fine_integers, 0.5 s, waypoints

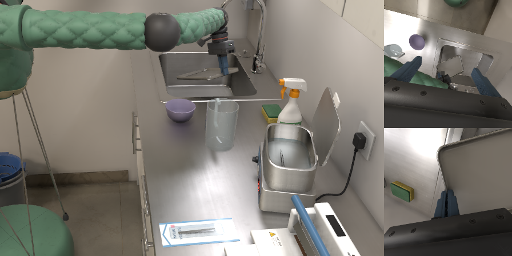R 912 8 1006, 17 -29 -94, -48 81 -34, 3. L 642 14 1347, 0 0 -100, 0 100 0, 110. Camera 465 -1725 1797, 16 84 -51, 99 -15 5
91195,779,100586,-7880,29056,-5030,256,64180,1430,134743,17,-31397,-17,11000

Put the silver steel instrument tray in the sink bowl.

90294,8685,84338,-6814,29760,-4235,47,64173,1459,134738,20,-31403,-38,11000
